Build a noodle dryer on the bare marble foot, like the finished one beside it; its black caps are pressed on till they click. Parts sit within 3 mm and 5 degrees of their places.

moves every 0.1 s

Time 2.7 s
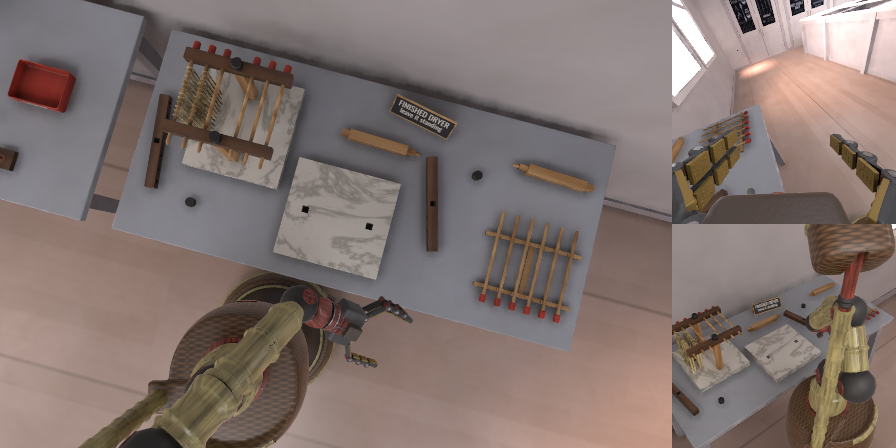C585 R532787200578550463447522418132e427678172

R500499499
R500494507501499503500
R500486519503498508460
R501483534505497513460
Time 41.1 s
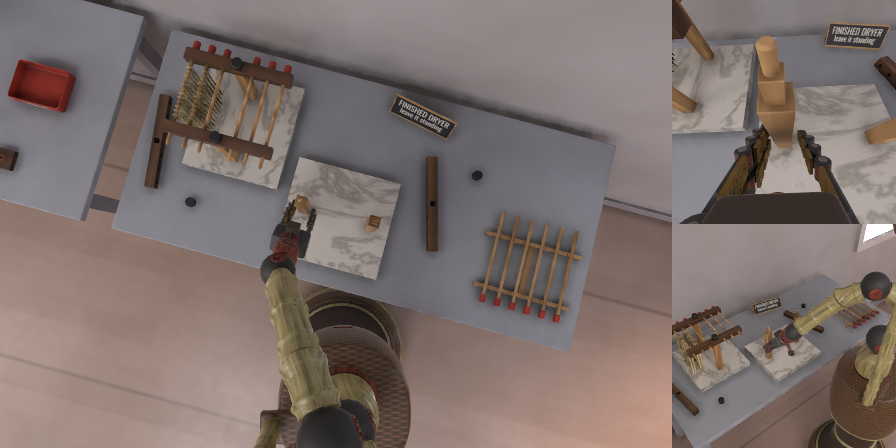C585 R474823282514581557597501474043e496693175

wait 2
R498494490
R496488479
R494480472
R495475471500499500500
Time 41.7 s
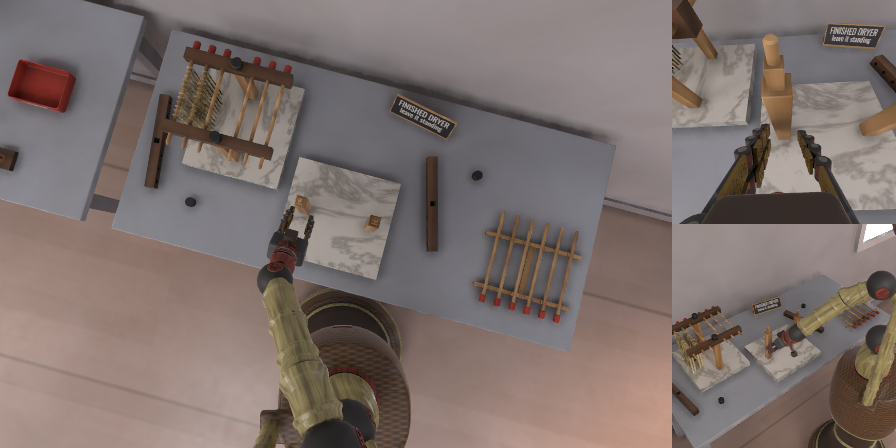C585 R473819276514581557597501474043e498690169

R498466476501499500500
R503457483501498500500
R510451489502498500500
R517449493502498499500
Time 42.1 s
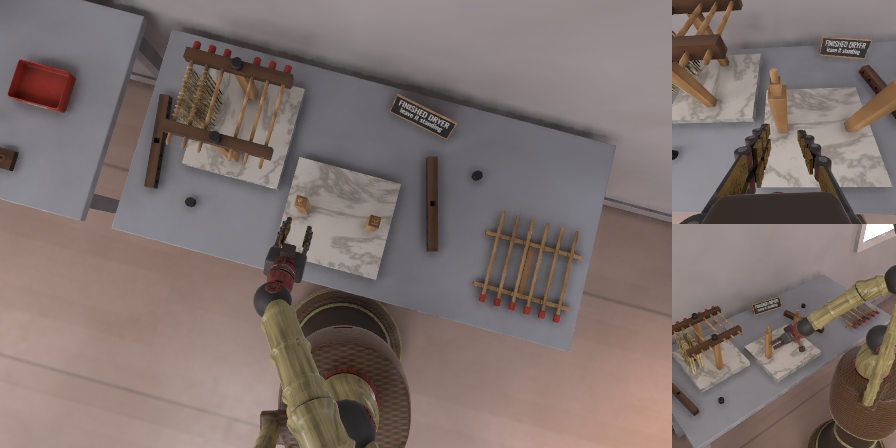C585 R473803268512579560597502477043e504682156

R525451496502498499500
R532453499502498499500
R539460502502498499500
R544465505503498499500
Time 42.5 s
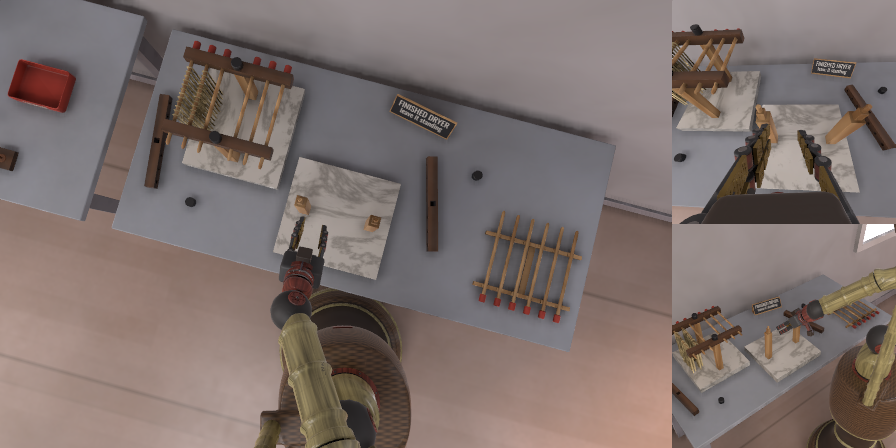C585 R485785268511577563598502481043e509673143

R549472507503498499500
R552478508503498498500
R554484509503499498500
R555490510503499498500
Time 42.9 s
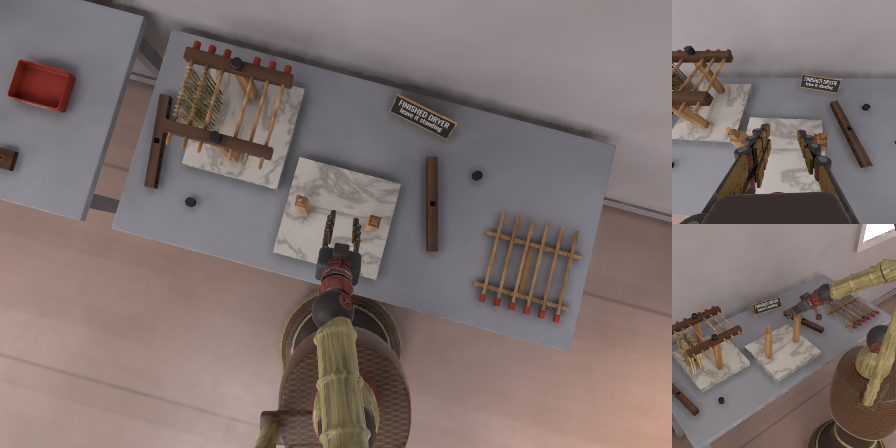C585 R505776271509575566599502484043e505664140

R556495511502498499500
R556500512502498499500e498473541
R560505513503498499500
R563510512503498499500
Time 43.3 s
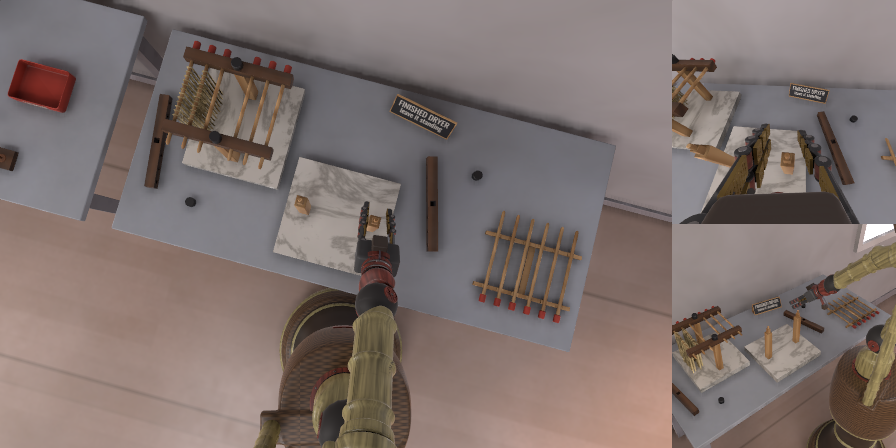C585 R526776277507572569599502488043e504654155

R558515510503498499500
R551517511503498498500
R548523510503499498500
R545528511503499498500
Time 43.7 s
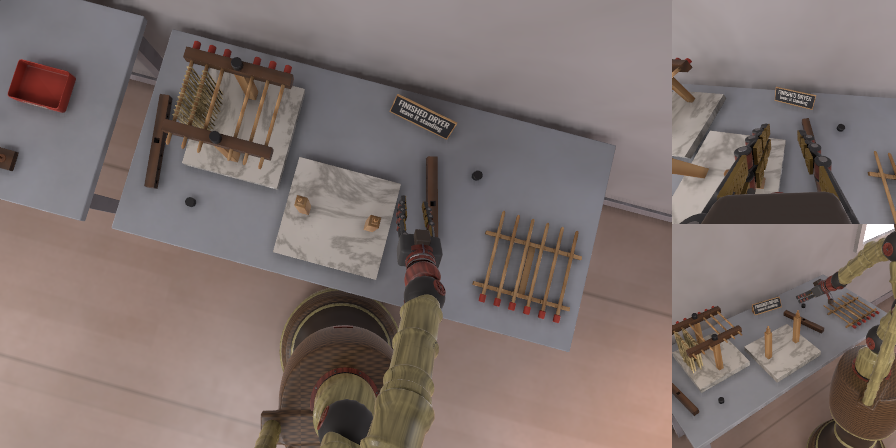C585 R548784281505570572600502491043e511658170

R541534510503498498500
R537538509503498499500
R532543507503498499500
R527546506503499498500
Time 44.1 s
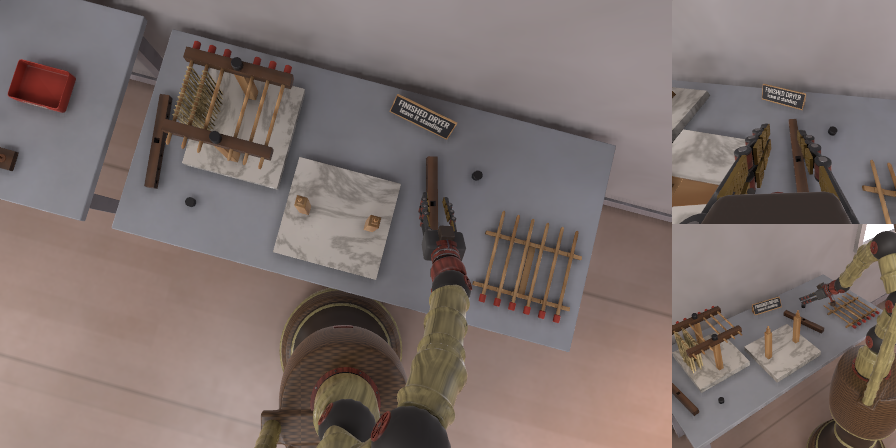C585 R563800286502567574600502495043e525668185

R521549504503499498500
R516550503503498499500
R510551502503498499500
R506548501503498499500
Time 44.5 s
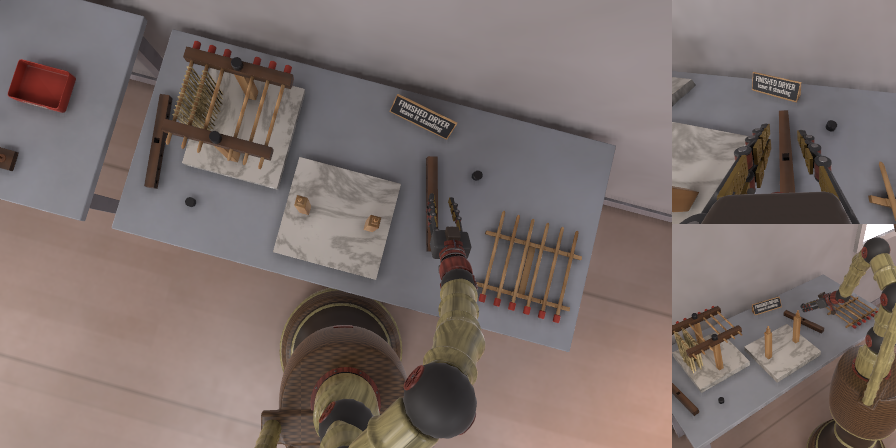C585 R571821288501564577600501498043e538684197

R502537500
R500523499501499499500
R499510499501500499500
hold
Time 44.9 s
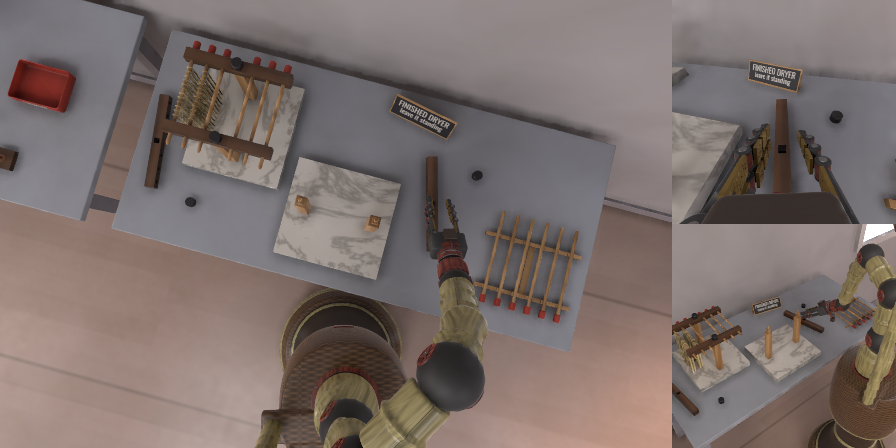C585 R572832288500562579600500500043e544693201

hold
hold
hold
hold
R498499500
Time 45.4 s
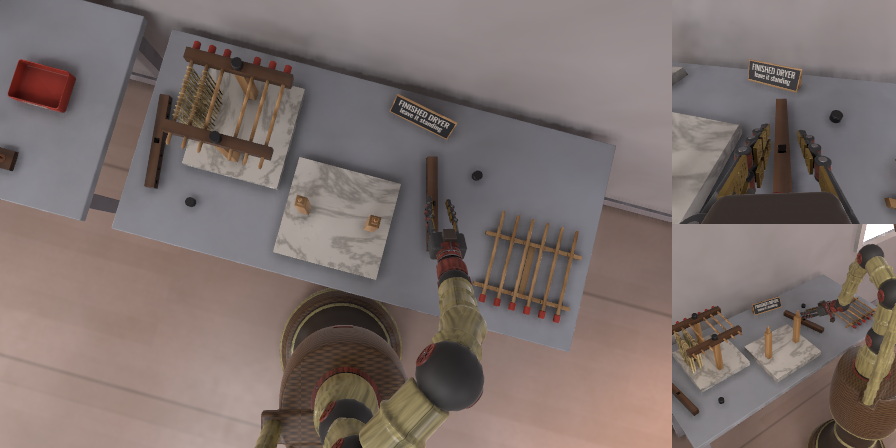C585 R572832288500562579600500499043e544693201

R497498500
hold
hold
hold
R499505502
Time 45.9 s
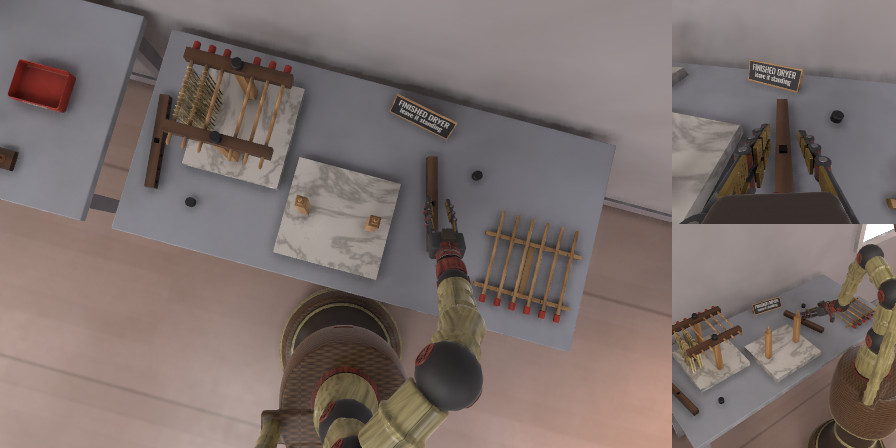C585 R571832288500562579600500499043e543693202

R498511505
R497516506500500501500
R498516504
R499516502
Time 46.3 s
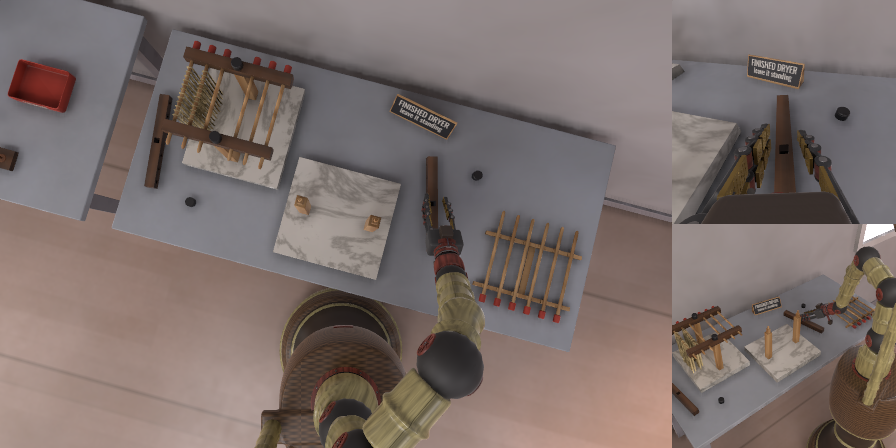C585 R571839290500562579600501499043e545699205

R499515500
R498513499
R499511499
R499508499
